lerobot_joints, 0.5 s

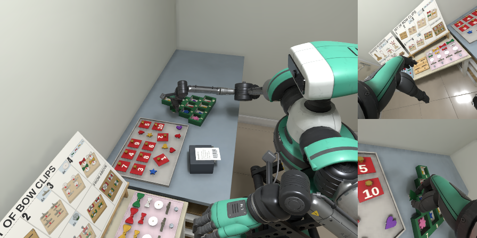R joints 43 46 -27 89 17 -99 73, 555 -432 87, -8 -1 -100, 45 -89 -3, 10, tips 15 28 124, 15 64 126, 7 43 71, -10 41 63, -21 39 57. L joints 92 107 -51 129 98 -81 25, 365 379 360, -1 0 -100, -100 1 1, 96, tips 15 12 123, 21 -106 124, 4 -106 125, -13 -107 122, -28 -104 102. Torso joints 230. Base. Camera 446 653 928, 6 -76 -64, -100 -8 0
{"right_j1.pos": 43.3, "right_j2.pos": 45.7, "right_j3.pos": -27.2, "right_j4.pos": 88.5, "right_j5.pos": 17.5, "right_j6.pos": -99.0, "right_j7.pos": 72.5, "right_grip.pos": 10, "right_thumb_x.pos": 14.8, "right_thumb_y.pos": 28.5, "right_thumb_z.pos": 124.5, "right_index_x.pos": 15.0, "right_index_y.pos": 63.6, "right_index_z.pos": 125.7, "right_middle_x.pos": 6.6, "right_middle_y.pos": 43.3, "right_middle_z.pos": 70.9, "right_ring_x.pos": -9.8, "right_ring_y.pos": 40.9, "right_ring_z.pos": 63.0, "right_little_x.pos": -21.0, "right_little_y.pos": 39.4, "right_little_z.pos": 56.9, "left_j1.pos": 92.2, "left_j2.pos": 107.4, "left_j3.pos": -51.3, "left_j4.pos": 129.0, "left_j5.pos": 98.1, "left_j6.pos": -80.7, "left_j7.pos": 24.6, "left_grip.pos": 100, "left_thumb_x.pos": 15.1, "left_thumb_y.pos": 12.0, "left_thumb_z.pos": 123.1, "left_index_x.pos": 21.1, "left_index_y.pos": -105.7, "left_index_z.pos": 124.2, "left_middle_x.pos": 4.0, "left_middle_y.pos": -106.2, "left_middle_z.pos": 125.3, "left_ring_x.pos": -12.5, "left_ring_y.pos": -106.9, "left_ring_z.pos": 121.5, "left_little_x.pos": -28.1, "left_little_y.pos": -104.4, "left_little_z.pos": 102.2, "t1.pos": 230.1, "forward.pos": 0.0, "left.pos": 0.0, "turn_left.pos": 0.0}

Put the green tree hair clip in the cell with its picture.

{"right_j1.pos": 47.4, "right_j2.pos": 51.4, "right_j3.pos": -25.4, "right_j4.pos": 71.8, "right_j5.pos": 21.1, "right_j6.pos": -92.6, "right_j7.pos": 61.9, "right_grip.pos": 0, "right_thumb_x.pos": 15.0, "right_thumb_y.pos": 31.9, "right_thumb_z.pos": 123.9, "right_index_x.pos": 15.1, "right_index_y.pos": 61.4, "right_index_z.pos": 125.7, "right_middle_x.pos": 6.5, "right_middle_y.pos": 43.9, "right_middle_z.pos": 71.4, "right_ring_x.pos": -9.9, "right_ring_y.pos": 41.1, "right_ring_z.pos": 62.9, "right_little_x.pos": -20.6, "right_little_y.pos": 39.3, "right_little_z.pos": 56.8, "left_j1.pos": 92.2, "left_j2.pos": 107.4, "left_j3.pos": -51.2, "left_j4.pos": 128.9, "left_j5.pos": 98.1, "left_j6.pos": -80.8, "left_j7.pos": 24.6, "left_grip.pos": 100, "left_thumb_x.pos": 15.1, "left_thumb_y.pos": 12.0, "left_thumb_z.pos": 123.1, "left_index_x.pos": 21.1, "left_index_y.pos": -105.7, "left_index_z.pos": 124.2, "left_middle_x.pos": 4.0, "left_middle_y.pos": -106.2, "left_middle_z.pos": 125.3, "left_ring_x.pos": -12.5, "left_ring_y.pos": -106.9, "left_ring_z.pos": 121.5, "left_little_x.pos": -28.1, "left_little_y.pos": -104.4, "left_little_z.pos": 102.2, "t1.pos": 229.9, "forward.pos": 0.0, "left.pos": 0.0, "turn_left.pos": 0.0}
